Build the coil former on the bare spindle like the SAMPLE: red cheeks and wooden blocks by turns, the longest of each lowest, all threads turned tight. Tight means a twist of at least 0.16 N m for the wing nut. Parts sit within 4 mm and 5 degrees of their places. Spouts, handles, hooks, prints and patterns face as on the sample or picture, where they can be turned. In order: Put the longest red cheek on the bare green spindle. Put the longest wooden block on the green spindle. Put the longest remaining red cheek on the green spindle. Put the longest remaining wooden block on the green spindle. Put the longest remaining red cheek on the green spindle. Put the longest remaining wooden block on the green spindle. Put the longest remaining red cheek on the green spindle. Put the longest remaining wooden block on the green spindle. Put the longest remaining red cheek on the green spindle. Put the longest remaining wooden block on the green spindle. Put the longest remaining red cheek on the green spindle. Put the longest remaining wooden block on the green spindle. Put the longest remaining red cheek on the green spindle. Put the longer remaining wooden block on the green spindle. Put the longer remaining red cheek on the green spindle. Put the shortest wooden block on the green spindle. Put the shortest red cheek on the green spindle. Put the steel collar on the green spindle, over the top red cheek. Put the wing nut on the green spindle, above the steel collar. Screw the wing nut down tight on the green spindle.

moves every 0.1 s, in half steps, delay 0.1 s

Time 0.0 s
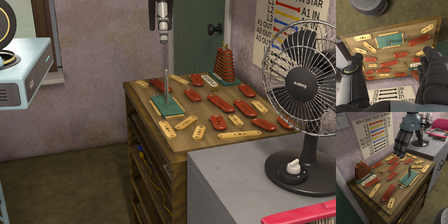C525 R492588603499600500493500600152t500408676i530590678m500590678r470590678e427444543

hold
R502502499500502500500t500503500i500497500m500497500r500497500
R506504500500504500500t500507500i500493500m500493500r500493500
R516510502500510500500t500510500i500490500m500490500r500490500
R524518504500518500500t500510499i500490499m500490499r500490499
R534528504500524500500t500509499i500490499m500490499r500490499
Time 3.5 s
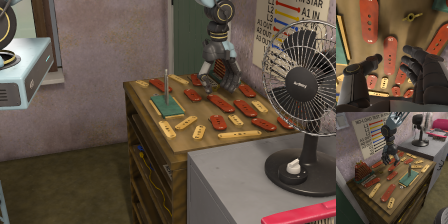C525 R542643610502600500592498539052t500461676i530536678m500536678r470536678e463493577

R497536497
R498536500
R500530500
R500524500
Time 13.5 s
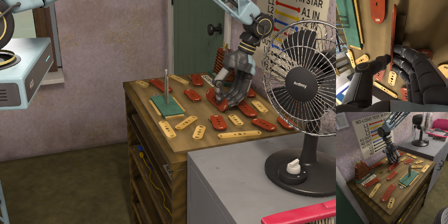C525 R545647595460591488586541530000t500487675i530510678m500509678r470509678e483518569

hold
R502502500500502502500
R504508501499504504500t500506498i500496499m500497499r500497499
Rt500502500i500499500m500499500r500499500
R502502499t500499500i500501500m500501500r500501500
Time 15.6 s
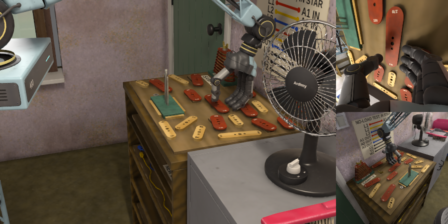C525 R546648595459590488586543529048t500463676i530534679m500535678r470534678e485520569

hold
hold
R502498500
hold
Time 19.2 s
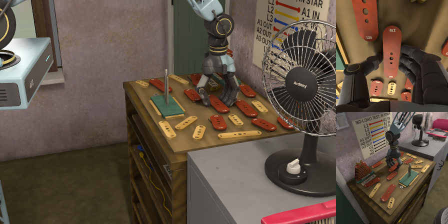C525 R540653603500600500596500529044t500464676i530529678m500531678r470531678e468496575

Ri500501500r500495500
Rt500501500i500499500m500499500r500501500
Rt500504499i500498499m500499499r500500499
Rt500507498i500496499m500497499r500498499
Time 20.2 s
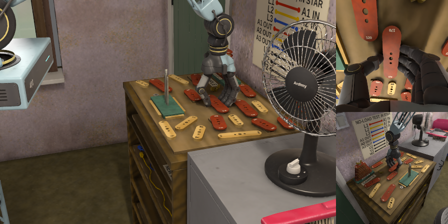C525 R540653603500600500596500529040t500465675i530528678m500528678r470529677e468496575

R500496500
R500490500
R500482500
R500478498
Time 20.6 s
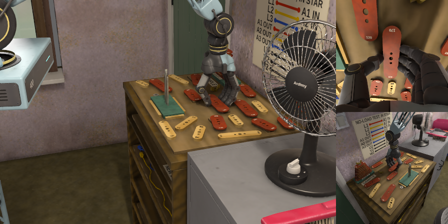C525 R540652603501600500596499529040t500465675i530528678m500528678r470529677e467496575

R500484498
hold
hold
hold
R494490500
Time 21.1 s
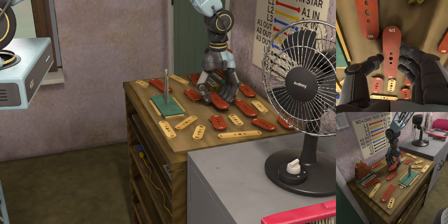C525 R540649602501600500596499529040t500466675i530528678m500528678r470529677e466494575

R486478499
R471454499e469460499
R460436496e456442493
R450420496e447430489
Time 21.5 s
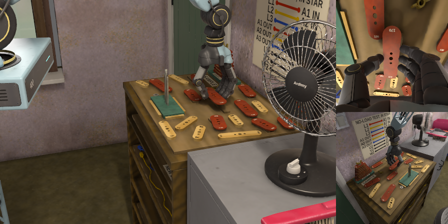C525 R536643602501600500596499529040t500466675i530528678m500528678r470529677e463489574

R444412494500500502500e440424483
R439408495e435424480
R433412496499500504500e434426477
R425418494e432430477
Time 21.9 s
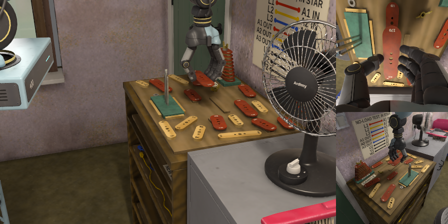C525 R525625601501600501596499529040t500466675i530528678m500528678r470529677e451474571

R419428494499500504500e430434476
R411448494
R411468494499500504500
R421496493
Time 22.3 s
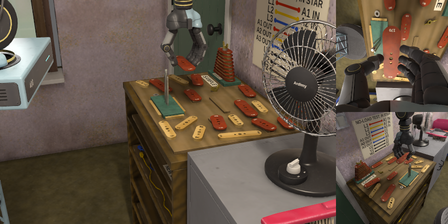C525 R505612600499600501596500529040t500466675i530528678m500528678r470529677e434458564

R437516495497500503500
R457526498
R475524500
R490514498
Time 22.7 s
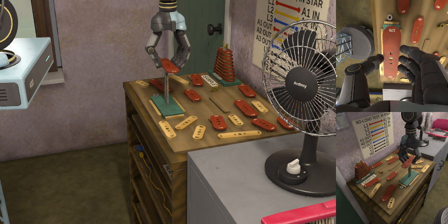C525 R496615599498600500596502529040t500466675i530528678m500528678r470529677e431456565

hold
hold
hold
R500500500
R500502500502502500500
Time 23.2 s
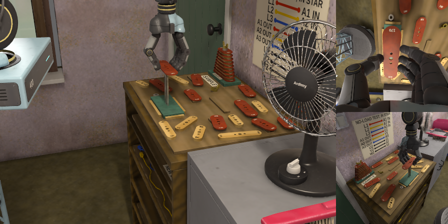C525 R495616599498600499596502529040t500466675i530528678m500528678r470529677e431457565

R500506502
R500510500
R500512500
R500512500
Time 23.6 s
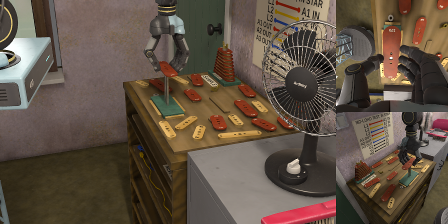C525 R495618599498600500596502528040t500466675i530528678m500528678r470529677e432458565

R500512500
R500512500
R500512498
R500510498
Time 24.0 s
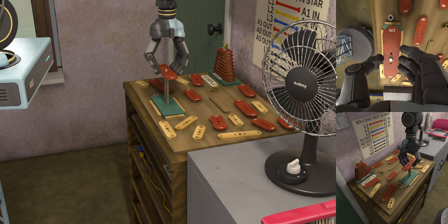C525 R495621599498600500596502528040t500466675i530528678m500528678r470529677e434459567

R500510500
R500510500
R500512500
hold
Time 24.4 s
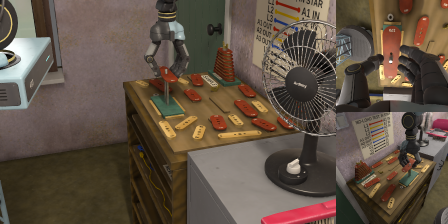C525 R495623599498600500596502528040t500466675i530528678m500528678r470529677e435460567

hold
hold
R498510500
R500522500
R500544500
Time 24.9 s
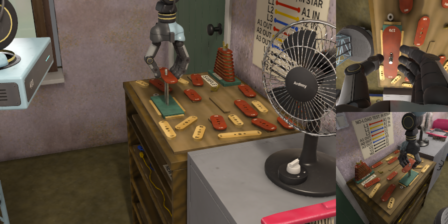C525 R495625599498600500596502528040t500466675i530528678m500528678r470529677e436462568

R502560500
R500572500
R500572500
R500564498
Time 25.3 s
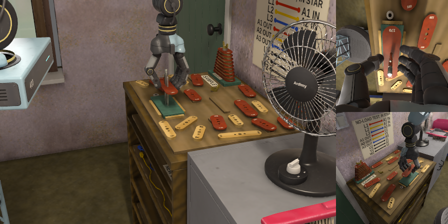C525 R495637600497600500596503528040t500466675i530528678m500528678r470529677e443470573

R498552500
R500534500
R500520500
R500508500
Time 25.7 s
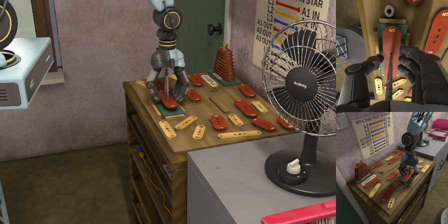C525 R495647599498600500596502528040t500466675i530528678m500528678r470529677e448475575

hold
hold
hold
Rt500506499r500497500
Rt500497503i500509503m500505503r500511504
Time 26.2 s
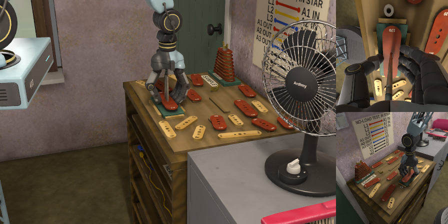C525 R495648599498600500596502528040t500466675i530528678m500528678r470529677e448475575

Rt500476507i500543505m500527506r500542505
Rt500455504i500577492m500540504r500576491
Rt500450498i500581477m500553497r500580477
Rt500462495m500539495
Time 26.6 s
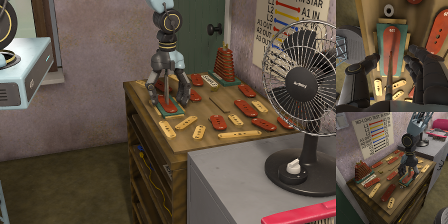C525 R495647600498600500596502528082t500446682i530568683m500551684r470569683e448475575

Rt500480495
Rt500491497i500510493r500509492
Rt500494498i500505496m500502499
Rt500496498
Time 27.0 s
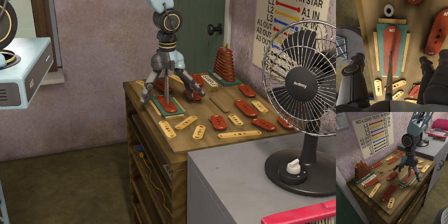C525 R495647600498600500596502528152t500411677i530622659m500590679r470622659e448475575

R500490498500498500500i500501499e489496503
R506478493500496500500e486488497
R516466485500488498500e493478480
R528460472500480498500t500502500m500499500
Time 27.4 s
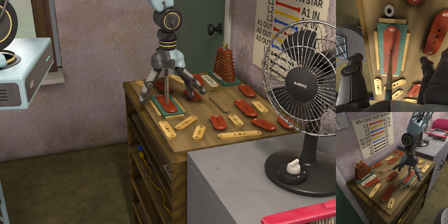C525 R496645599498600500595502530152t500407676i530624657m500590678r470624657e446473574

R539462460500472498500t500505500m500495500
R545472453501466496500t500508500m500492500
R551482451501464496500t500510500m500490500
R551490451501464496500t500511500m500490500
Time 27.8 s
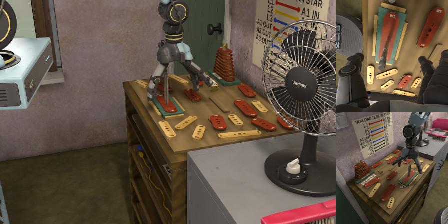C525 R504638591500600501587499550146t500414676i530624657m500583679r470624657e451469564

R551496451503464497500t500510500m500490500
R549500452503464497500t500507499m500490499
R550504451503464497500t500506499m500490499
R550506451503464497500t500506500m500490500
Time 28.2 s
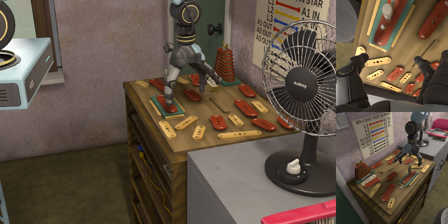C525 R513637582501600503573497568124t500424676i530624657m500572679r470624657e457468556

R550508451503464497500t500507500m500490500
R551510451505464497500t500508500m500489500
R550512451504464499500t500509500m500489500
R552514449504464499500t500509500m500489500
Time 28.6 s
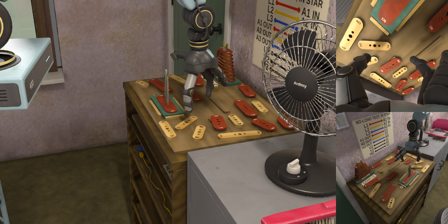C525 R525639571502600506549493587102t500432676i530624657m500557678r470624657e470471540

R551512451505464497500t500509500m500495500
R550514451505464497500t500509500m500495500
R550512451504464499500t500509500m500496499
R551512451504464499500t500509500m500496499
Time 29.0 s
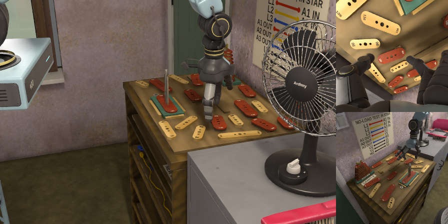C525 R534642563502600509528490595086t500441676i530624657m500550678r470624657e477474529

R551512451504464499500t500509499
R549512453504464499500t500506500i500498502m500487499r500498502
R546512456504468499500t500501500i500501500m500499500r500501500e531530442
R541510461504472499500t500502499e525526451
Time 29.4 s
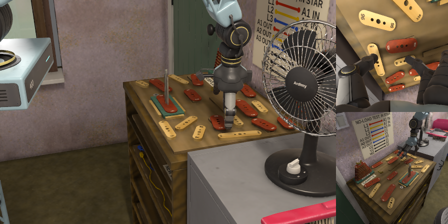C525 R545644552498599513499487599068t500451676i530624658m500541677r470624657e486482511

R530506470502478499500t500501499
R519502482502486499500
R508502492
Rm500501500
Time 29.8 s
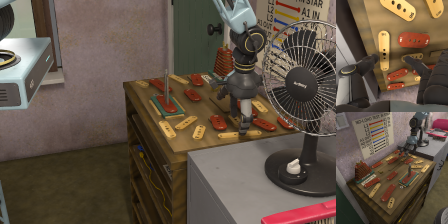C525 R551646547497599515486485598070t500452675i530624658m500545677r470625656e489485506

R500500500500500500500
hold
hold
R500506500
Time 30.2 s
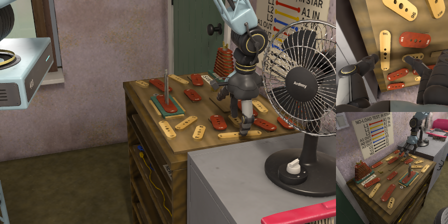C525 R551646546497599515485485598071t500452675i530624658m500546677r470625656e489485506

R500512502
R500518502
R500520500
R500516498
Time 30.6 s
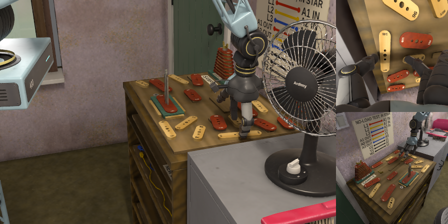C525 R551649547497599515485485598071t500452675i530624658m500546677r470625656e490487506

R500512500
R499504506
R497502512
R498500518
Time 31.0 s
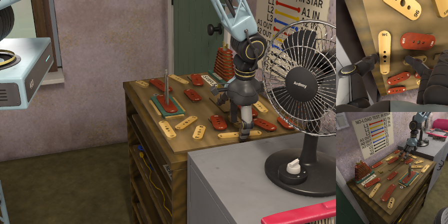C525 R551650548497599515485485598071t500452675i530624658m500546677r470625656e491488507

R497500520
R497500520
R497500514t500502497m500498497
Rt500506492m500495492
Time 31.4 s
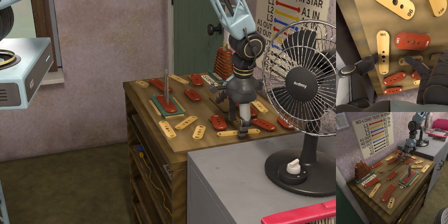C525 R550651551497599515485485598071t500452675i530624658m500546677r470625656e491488509

R500498498t500509487m500492487
R502498492t500510486m500491486
R501498488t500510490m500491491
R501500486t500507494m500496495
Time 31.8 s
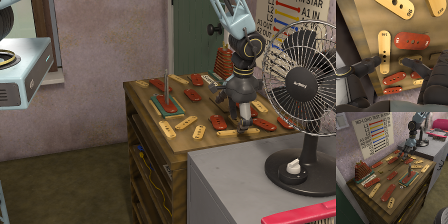C525 R550650550497599515485485598047t500464660i530624658m500534661r470625656e491488508

R501500486m500497499
R501500486t500503500m500496500
R501498488t500497507i500500499m500495499r500499501
R502498490t500501504i500498502m500485494r500496503
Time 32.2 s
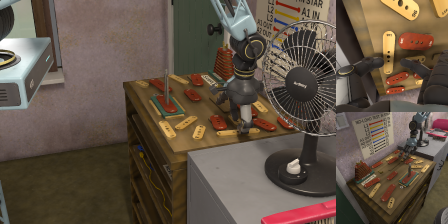C525 R551650547497599515485485598038t500468658i530623658m500529660r470625657e491488506

R501500494t500501500i500502498m500499500r500499500
R501500496i500505496r500501499
Ri500504496
Ri500502498
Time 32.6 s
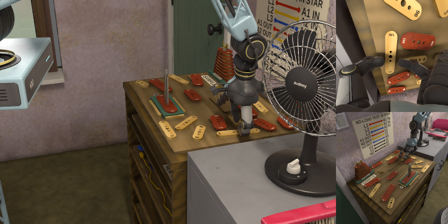C525 R551650547497599515485485598034t500469659i530624658m500526660r470624657e491488506

hold
R500502500m500501500
R500508502
R500518502
R500526502498500501500
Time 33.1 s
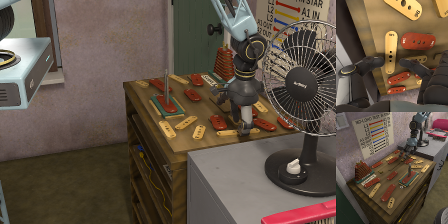C525 R551651547497599515485485598036t500469658i530625657m500528660r470625657e491489506

R500528502
R500522502500500500500
R498514500
R500506498
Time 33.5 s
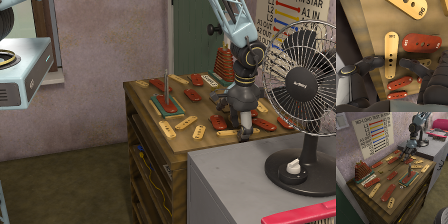C525 R551656547496599514485486598036t500469658i530625657m500528660r470625657e493492507

hold
R500502500
Rt500501500m500498500
Rt500505500m500495500
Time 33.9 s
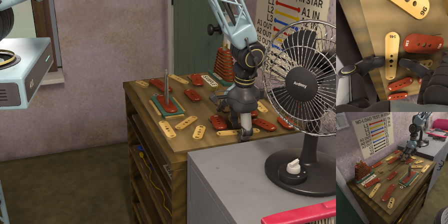C525 R551657547497599514485486598035t500470657i530625657m500528660r470625657e494493507

Rt500508500m500492500
Rt500511500m500490500
Rt500500499i500498502m500498499r500498502
Rt500500499i500493506m500496497r500493506
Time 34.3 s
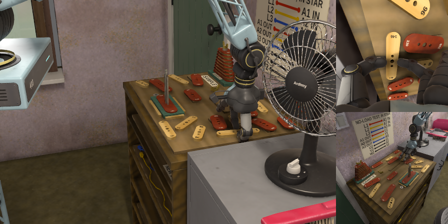C525 R551657547497599514485486598025t500475658i530625657m500523661r470625657e494493507

hold
Rt500502499i500492506m500495498r500493506
Ri500492506r500492506
Ri500492506m500497500r500492506
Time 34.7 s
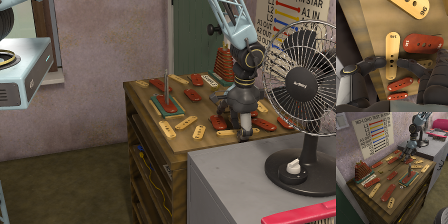C525 R551657547497599514485485598024t500474657i530615665m500522659r470616664e494493507

Ri500492505
R500498500t500503499i500492505r500494504
R500490500i500494504
R498476501500502500500i500493504m500496499
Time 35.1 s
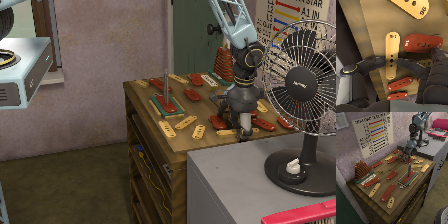C525 R551656547497599514485485598024t500475657i530606671m500522660r470608670e493492507

R492454506500506500500i500495502r500497502
R482436514500512500500
R468426529500522500500t500503499i500498501m500495498
R457424541498530500500
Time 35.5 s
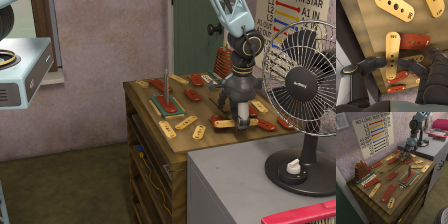C525 R549646549498599515491485599024t500475657i530601673m500522660r470606671e489486508

R449426547498536501500
R448432551500538502500
R447440548500538502500
R446446550500538500500
